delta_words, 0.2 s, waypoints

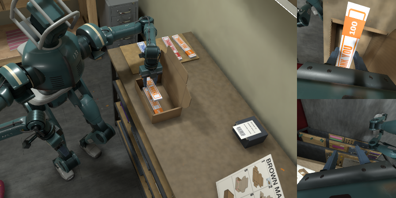R -311 1069 609, 25 97 0, -71 18 68, 55. L 60 1119 1043, 1 100 -4, 94 0 35, 44. Base. Camera 2039, 4 77 64, 100 -5 0

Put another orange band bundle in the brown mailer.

R near 1 tipaway 0 L right 25 down 47 near 45 tipnear 4 ccw 2 tipright 2 close 5 B500500500
